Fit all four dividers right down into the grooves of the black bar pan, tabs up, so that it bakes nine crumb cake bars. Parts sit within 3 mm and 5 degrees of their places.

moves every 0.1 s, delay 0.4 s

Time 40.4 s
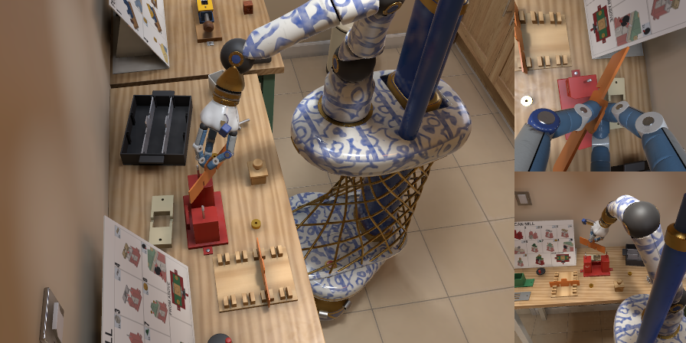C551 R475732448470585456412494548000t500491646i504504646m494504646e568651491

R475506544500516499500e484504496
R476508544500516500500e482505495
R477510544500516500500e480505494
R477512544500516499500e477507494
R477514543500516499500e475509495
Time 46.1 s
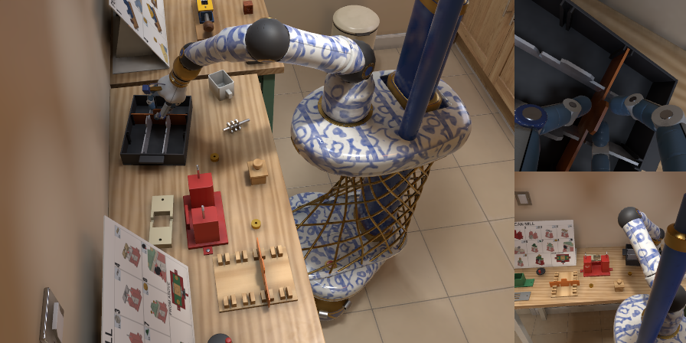C551 R431783536450586505497493600022t500481647i518510646m485509646e511682488

R500497500
R500491500
R500484500
R500477501m501499500
R506474495500499499500m502499499e515485497
R517475483499498499500e524482492
R526480473498496498500
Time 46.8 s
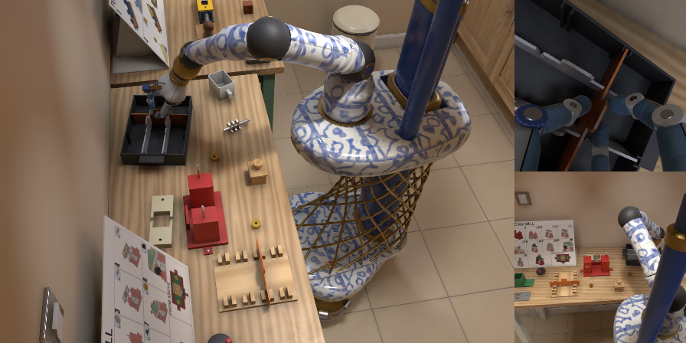C551 R431781535450586505497493600024t500481647i517510646m481510648e513679488

R531484469497494496500
R534487467497492495500
R535490465496492495500e534480498
R535492463496492495500e533483498
R534493463496492495500e532485501
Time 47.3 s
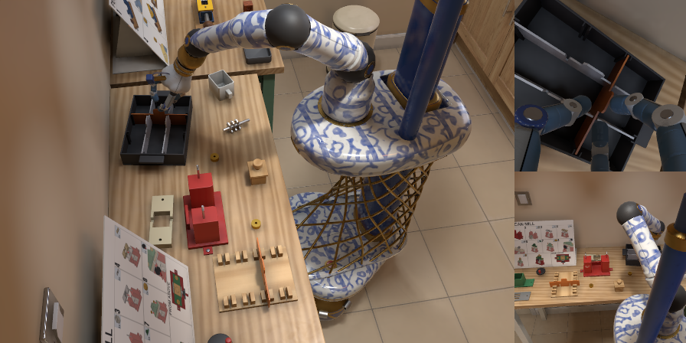C551 R439768527451587501492495600023t500481647i517510646m483510647e527668486

R533494463496491495500e531486503
R533495462496491495500e530488503
R533497461496492495500
R532497461497492495500
R531497461496492495500
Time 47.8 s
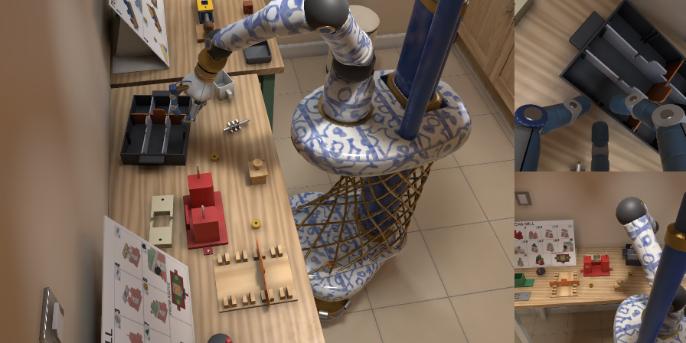C551 R458763507459590488477503597023t500481647i517510646m483510647e546658486

R531498460496492496500e523494505
R530499459496492496500e520497502
R529500459496491495500e516498502
R527500459496491495500e513499501
R527500458496492496500e512500499
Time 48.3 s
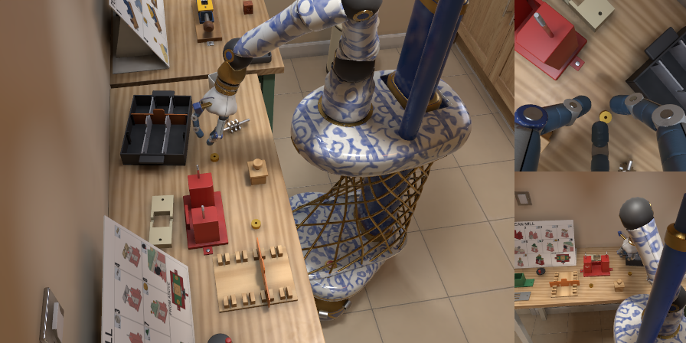C551 R477761485469592476463512592023t500481647i517510646m483510647e561653489

R526501457496492496500
R525502457496492495500
R522502456496492495500
R521502455495492496500e504507488
R520503454495492496500e503510485
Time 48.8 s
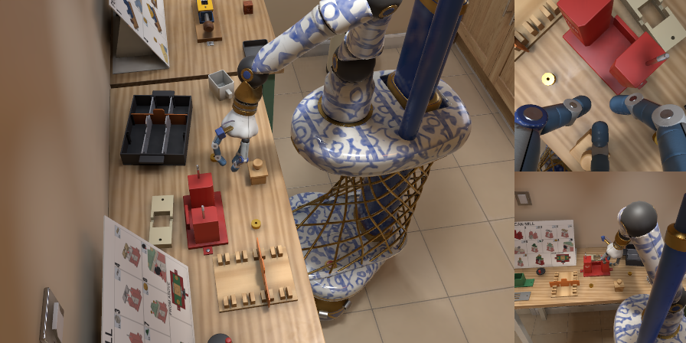C551 R493761461480592466451521584023t500481647i517510646m483510647e569653488

R518505453496492496500e500511482
R515505453496492496500e497513480
R512506452495492496500e495516478
R509507453495492496500e493518478
R507507456495493496500e491519479
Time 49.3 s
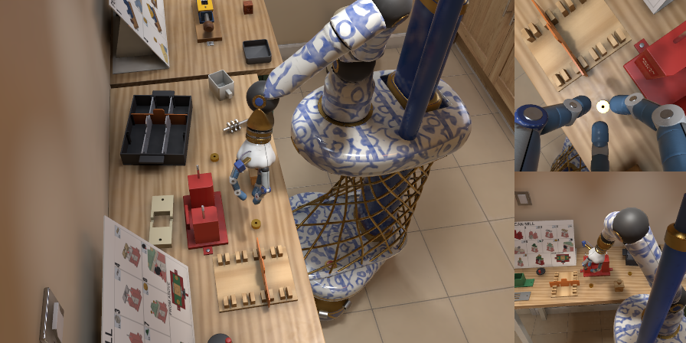C551 R505763436494591458441530574023t500481647i517510646m483510647e571658481

R504506464496494497500
R501505474
R499503485
R499501494
R499499499499500500500
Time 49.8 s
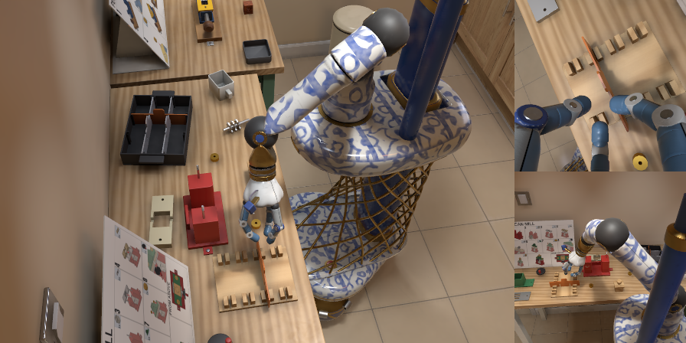C551 R512767411507588452433540563023t500481647i517510646m483510647e569667469

hold
hold
hold
hold
hold
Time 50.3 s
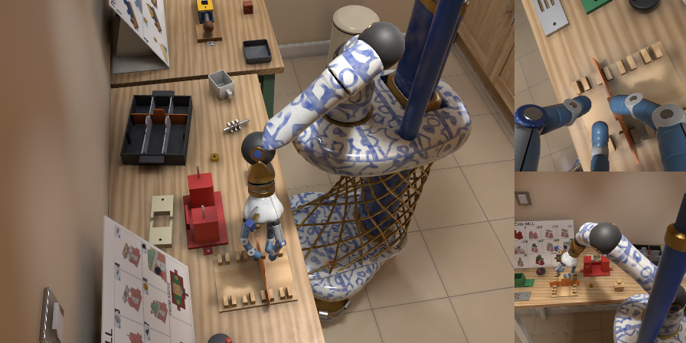C551 R512768405509587451432541561023t500481647i517510646m483510647e568669467

R500500501
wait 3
R499509500
R499518500
R500524500
R500527501t500503500i498500501m503499500e495514488
R500524501t500506500i496498501m505498500e496514488
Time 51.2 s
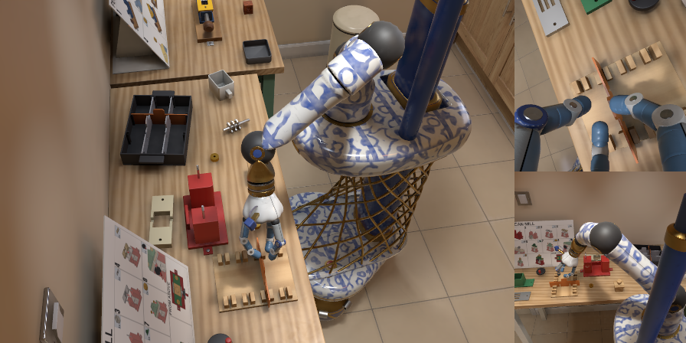C551 R512768405509587451432541561023t500481647i517510646m483510647e567670467

R500518500i496498500m505497500e497511492
R500510501t500506500i495497500m505497500
Rt500506500i495497500m505497500
Rt500506500i495497500m505497500
Rt500506500i495497500m505497500
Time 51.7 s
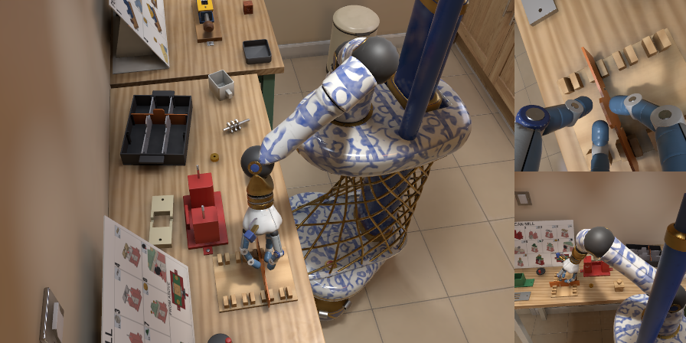C551 R512781405509587451432541561017t500485647i515509647m486508647e565676461

Rt500505499i499499499m505497499
Rt500506497i492495496m507496496
Rt500515490i479488485m519489485
Rt500523483i469482474m529484474
R500498500t500525481i468481471m531483471
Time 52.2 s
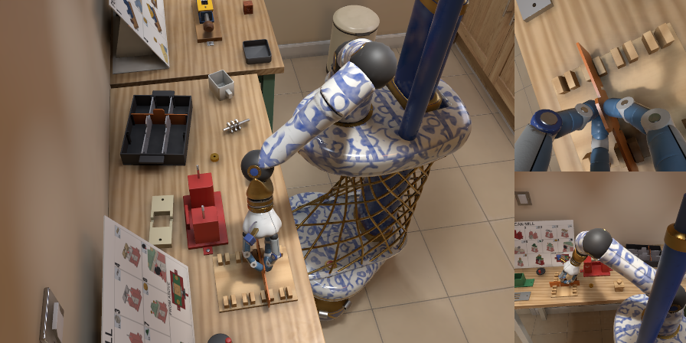C551 R512783405509587451432541561004t500493648i510506648m492504648e564677461

R500491500m530483472
R501482500t500524483
R501472500
R499464502e506483514
R491461512500504500500e506480518
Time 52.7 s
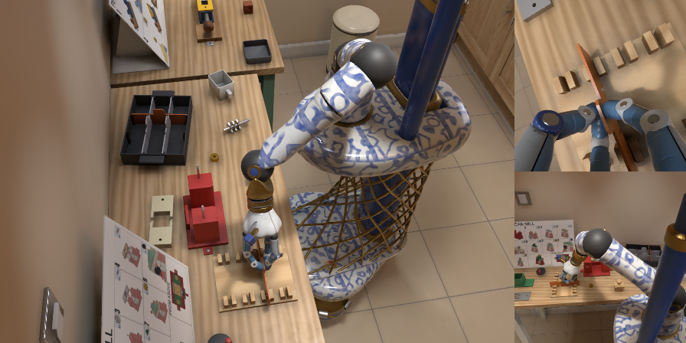C551 R512782405509587451433541561000t500495645i508506646m494503645e565676462

R484461522500508500500e504478522
R481461528500513500500e506477525
R480462530500517500500e508478527
R479464531500518500500e508481526
R477465533501518500500e508484524
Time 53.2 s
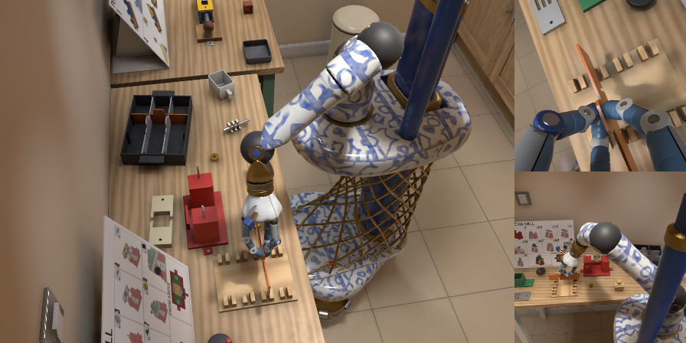C551 R509764409506587450435541564000t500495645i508506646m494503645e568665471

R476468534501518500500e507486522
R475471535501518500500e506490518
R472475537501518501500e505493513
R471480539501518501500e503496508
R470486540501519500500
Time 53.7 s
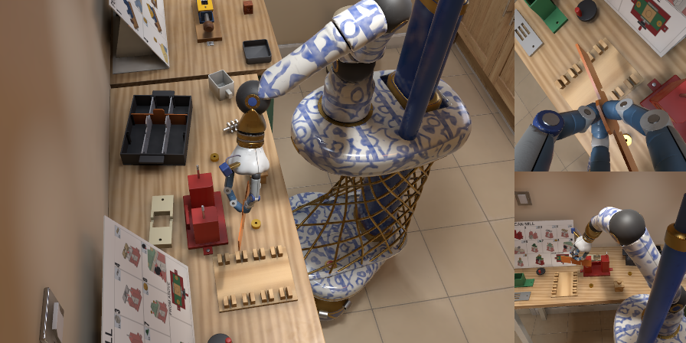C551 R497744426490587451458541581000t500495645i508506646m494503645e572654486

R469491541501519501500
R468496542501518501500
R468501542501518501500
R469507541501518501500
R470511541501518501500
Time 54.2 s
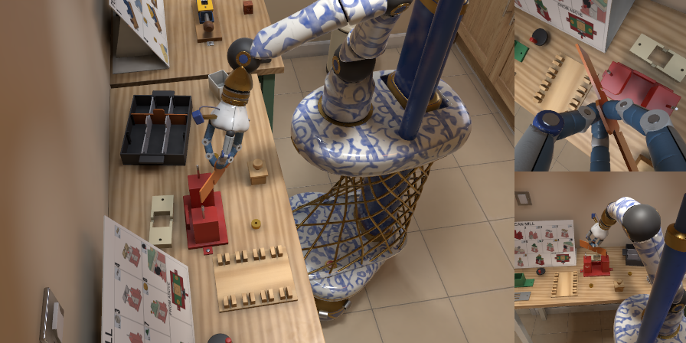C551 R481733447474587457488541590000t500495645i508506646m494503645e573652490

R470515540501519501500e480509485
R470517539501519501500e477512483
R471519538501518501500e474513485
R472521538500518501500e472514487
R472522538500519501500
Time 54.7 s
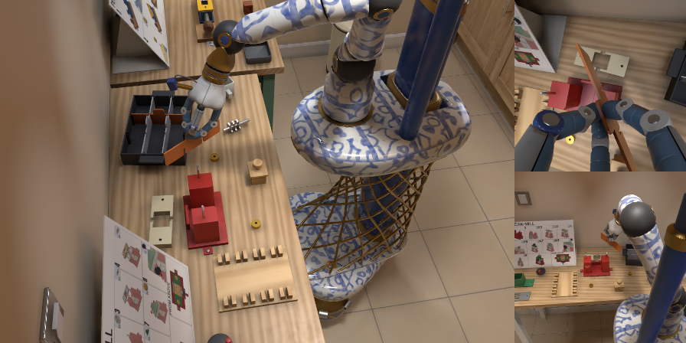C551 R464736471461587469519540589000t500495645i508506646m494503645e563654486

R472523538501519501500
R472525537501518501500
R473525536501518501500
R474524534501517501500e467525490
R477522531501515501500e469525493
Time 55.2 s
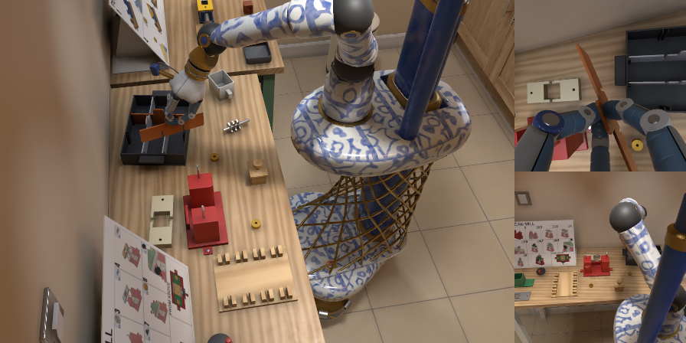C551 R447748493452587485549540577000t500495645i508506646m494503645e547663479

R483517524500510501500e476518498
R488511516500505501500e484511501
R494505507
hold
R501500500
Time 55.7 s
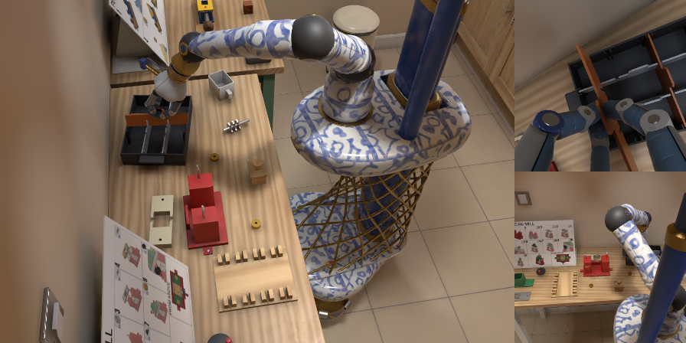C551 R433761512450587501570540559000t500495645i508506646m494503645e530674476

hold
R500501500500501499500
R499509499500501496500
R498518498499502493500
R497519499499501493500
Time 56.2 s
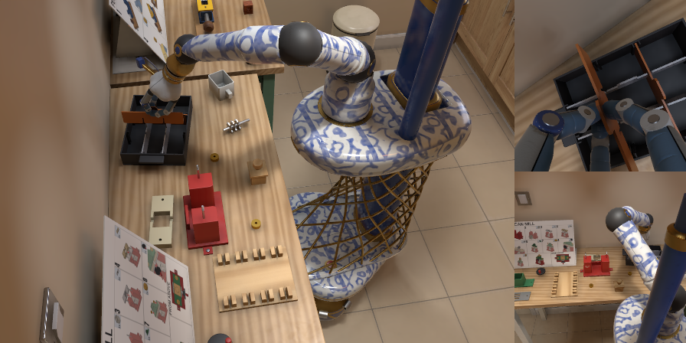C551 R431763515449586502571540558000t500495645i508506646m494503645e528676476

R498516499500500496500
R500511500500500498500
R500508500
R498505500
R497502500500500502500
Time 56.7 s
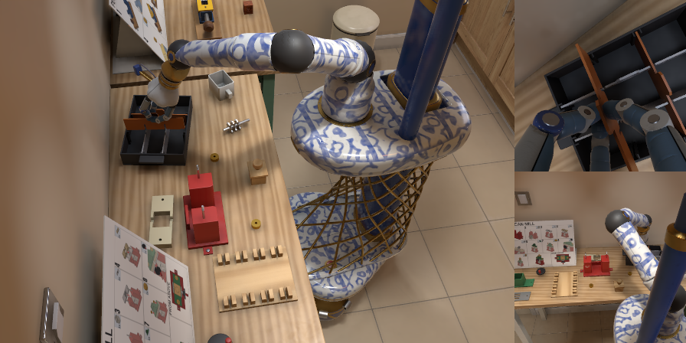C551 R430770514458591503576534556000t500495645i508506646m494503645e522682476

R500504500500500505500
R505506500500500508500
R505504500500500506500
hold
hold
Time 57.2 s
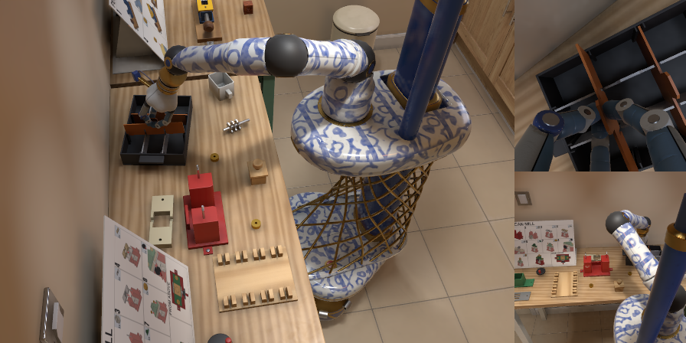C551 R430774514457590503576535556000t500495645i508506646m494503645e521682476

hold
R501507501
R501514501e494509497
R500517500
R500516499
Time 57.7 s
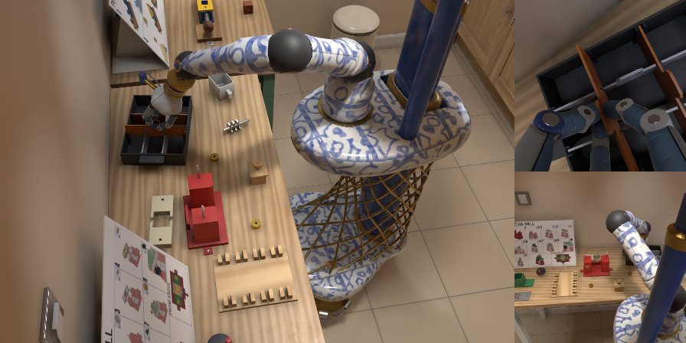C551 R431775514451587503573540556000t500495645i508506646m494503645e523680476

R500511500
R500507500t500518488i475484481m524486481
Rt500507497i491494495m509495495
R501500500t500499500i500501500m499500500
R500500500i501501500m499501500
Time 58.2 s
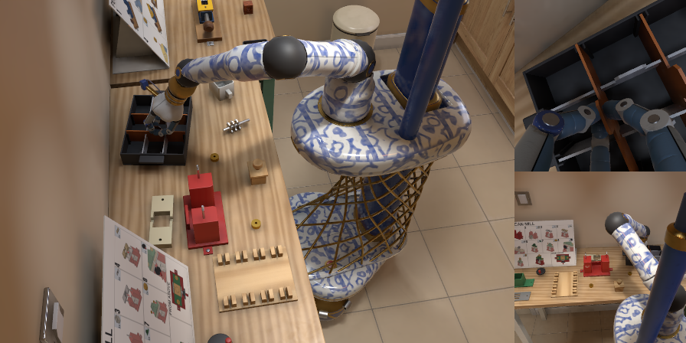C551 R431783514451587503573539556000t500495645i508506646m494503645e519685475

Rt500499499i501501499m499501499
Rt500498499i501501499m499501499
Rt500494500i504502500m495503500
Rt500490501i508504500m490506501
Rt500491501i507503500m489507501
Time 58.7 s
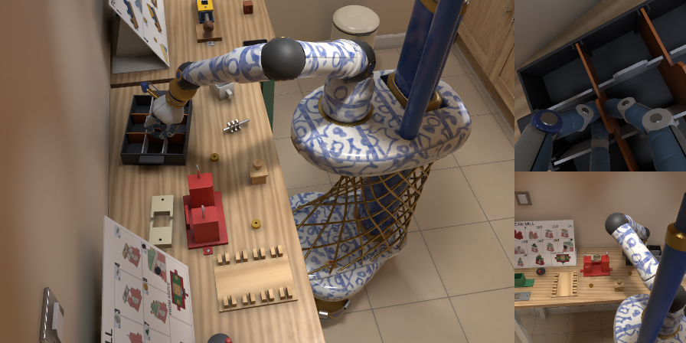C551 R431784514451587503573540556004t500493646i511507647m492504646e519685475

Ri503501500m488508502
R501497499t500497500i500499500m488508503
R501491499m488508504
R500484500i499499500m491507503
R500476500t500498500i501501500m497502501
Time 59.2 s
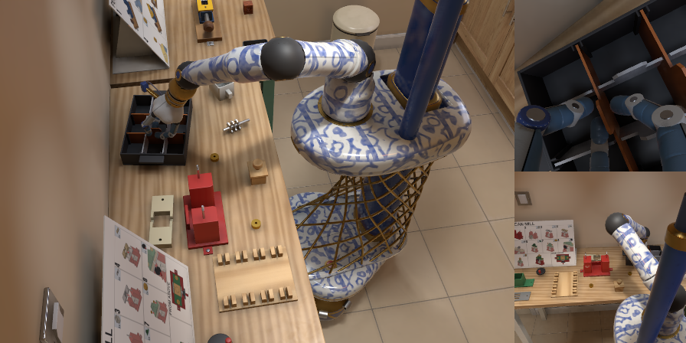C551 R431784514451587503573540555019t500482646i518511646m488506644e519685475

R500470500t500492500i506504500m498501499e512488500
R500465501t500487500i511506500m495502499e514488500
R502462503t500484500i514508500m490505499e515485502
R505459506t500483500i516509500m487508500e516483504
R509460511t500482500i516510500m485509500e516481506
